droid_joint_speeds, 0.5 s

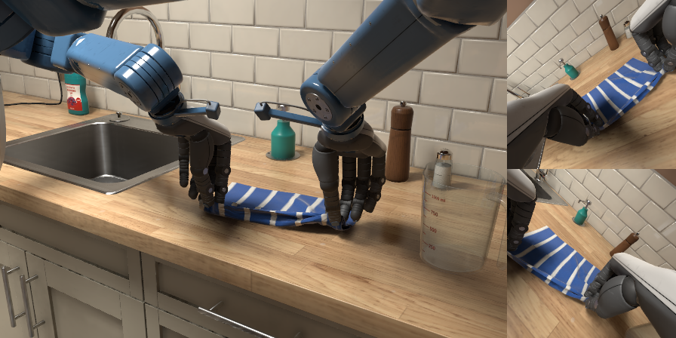R joints -43 105 15 127 43 -33 60, 584 -403 954, 1 0 -100, 97 25 1, 0, tips 15 57 176, 26 74 179, 4 75 180, -18 72 173, -40 74 156. L joints 73 4 -97 115 37 -107 114, 521 -175 953, 2 -1 -100, -99 -12 -2, 0, tips 24 -62 176, 38 -74 179, 5 -71 178, -18 -72 173, -40 -75 155. Torso joints 451. Camera -228 -779 1347, 78 52 -33, 56 -83 0

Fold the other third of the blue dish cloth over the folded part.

[0.16, -0.18, -0.15, 0.08, -0.01, -0.08, -0.14, 0.72, -0.006, -0.084, 0.019, 0.003, 0.067, 0.008, 0.000, 0.050, 0.007, 0.000, 0.036, -0.002, 0.002, 0.036, -0.002, -0.03, -0.04, -0.01, 0.03, -0.01, -0.06, 0.05, 0.72, -0.006, 0.086, 0.020, 0.001, -0.064, 0.007, 0.000, -0.049, 0.004, 0.002, -0.034, -0.003, 0.002, -0.036, -0.002, 0.000]
